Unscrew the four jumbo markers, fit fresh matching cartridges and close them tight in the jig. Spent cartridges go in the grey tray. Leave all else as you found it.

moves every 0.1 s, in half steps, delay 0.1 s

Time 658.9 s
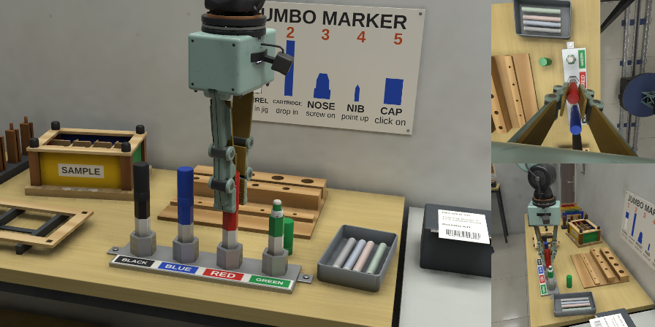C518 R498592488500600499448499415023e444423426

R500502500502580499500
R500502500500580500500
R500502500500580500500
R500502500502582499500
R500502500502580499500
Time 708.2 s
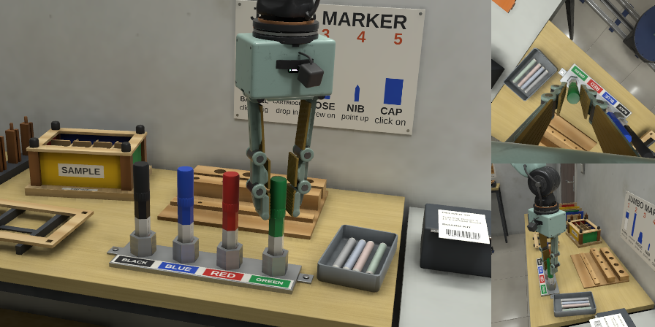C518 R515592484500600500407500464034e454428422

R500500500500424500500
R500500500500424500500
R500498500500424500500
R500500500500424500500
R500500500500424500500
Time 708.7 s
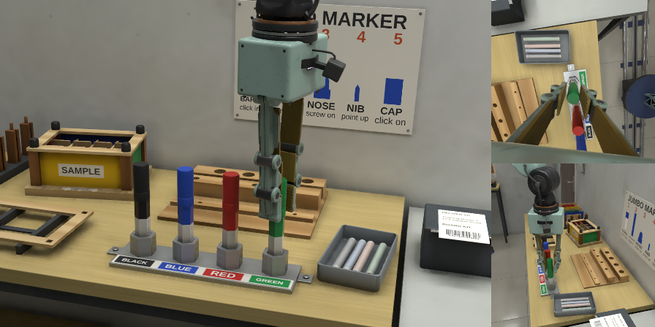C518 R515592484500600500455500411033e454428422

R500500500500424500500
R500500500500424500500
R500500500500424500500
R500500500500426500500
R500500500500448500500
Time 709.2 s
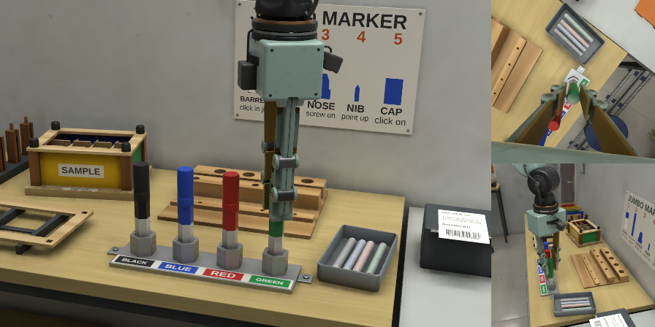C518 R515592484500600500526500404033e454428422

R500500500500478500500
hold
hold
R500500500500502500466
hold
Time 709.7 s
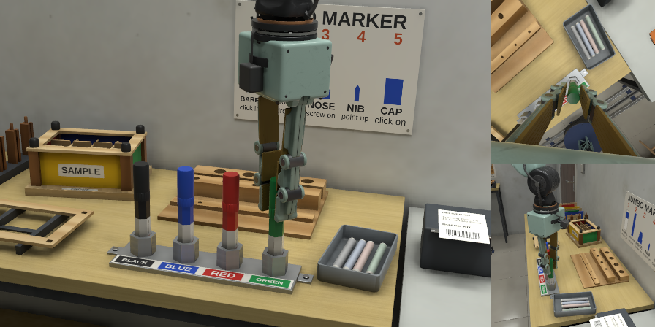C518 R515592484500600500548500412033e454428422

hold
hold
hold
hold
R500500500500508500500
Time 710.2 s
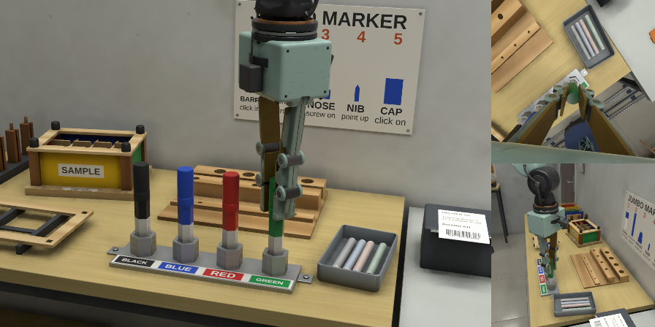C518 R515592484500600500548500412023e454428422

R500500500500538500500
R500500500500564500500
R500502500500572500500
R500502500500574500500
R500502500500576500500
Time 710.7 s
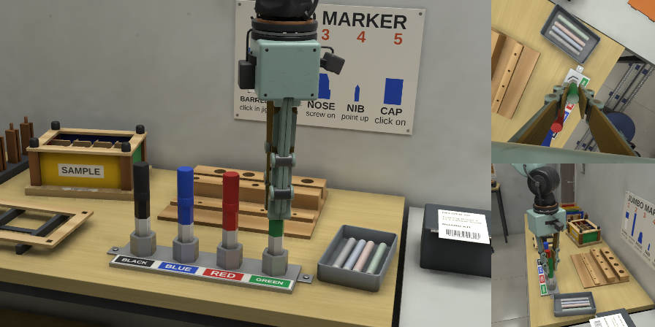C518 R515592484500600500502500400023e454428422

R500502500500574500500
R500504500501574502500
R500504500501574502500
R500504500500574500500
R500504500500572500500
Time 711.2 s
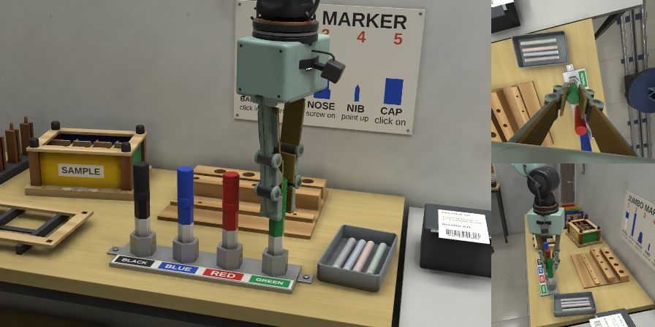C518 R515592484500600500436500423023e454428422

R500504500500564500500
R500506500500556500500
R498506501500554500500
R501506502500554500500
R500506500500556500500
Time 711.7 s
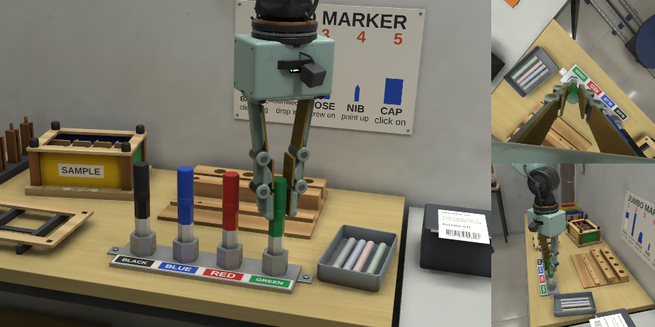C518 R515593484500600500405500469024e454428422

R500506500500548500500
R500504500502528499500
hold
R500504500
hold
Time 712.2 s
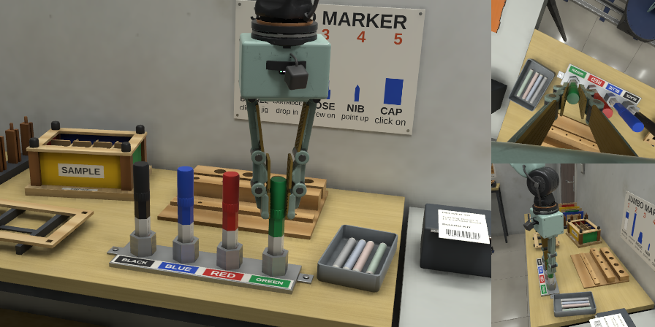C518 R515593484500600500400500496023e454428422

R500504500500506500500
R500504500500526500500
R500504500500546500500
R500504500500554500500
R500504500500556500500
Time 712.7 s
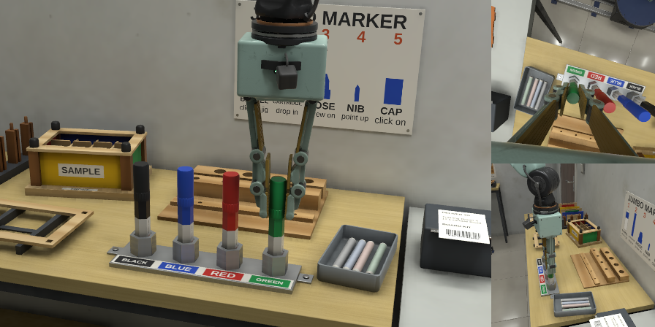C518 R515593484500600500402500518024e454428422

R500504500500554500500
R500502500500548500500
R499502498500528500500
hold
hold
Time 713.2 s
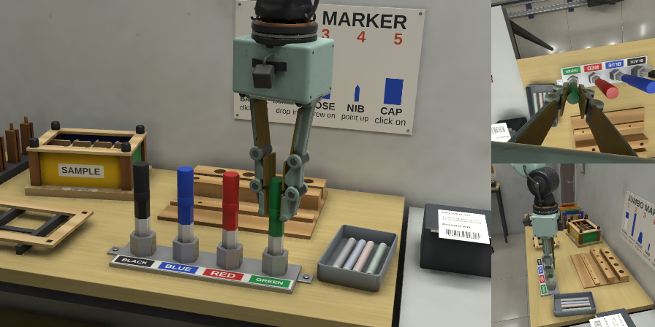C518 R515593484501600501415500552023e454428422

R499502498498502501526
hold
hold
hold
hold
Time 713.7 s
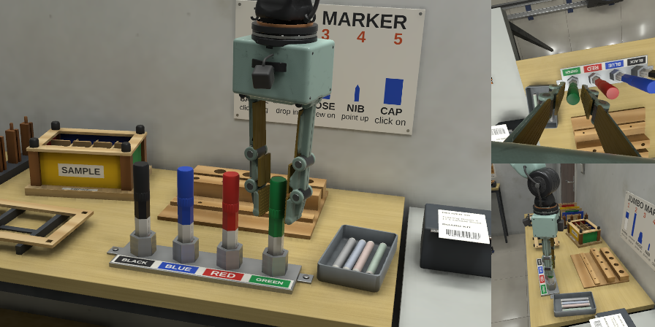C518 R515593484500600500415500553048e455428422

hold
R501492502
R501466502
R500438500
R499414498
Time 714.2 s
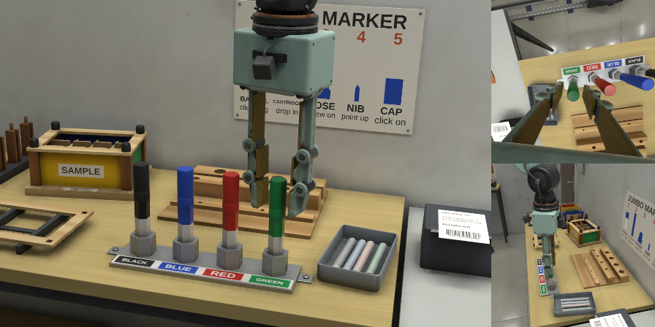C518 R515588484500600500415500553049e454427422

R500406500
R500410500
R500426500
R500448500
R500468500
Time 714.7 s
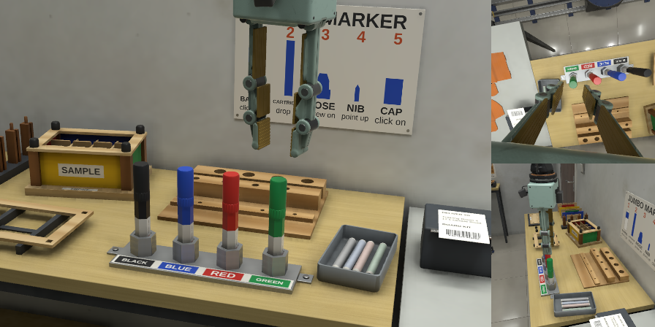C518 R515566484501600500415500553049e446416414

R501488502
hold
hold
hold
hold
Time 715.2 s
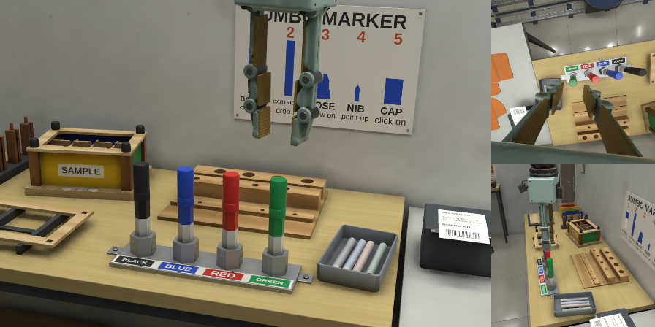C518 R515563484500600500415500553049e445415413

hold
hold
hold
hold
hold
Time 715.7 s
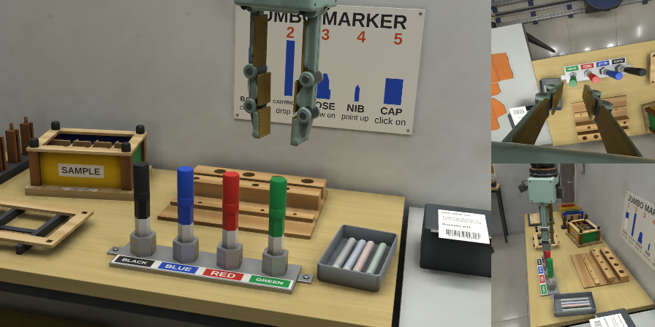C518 R515563484500600500415500553049e445415413

done
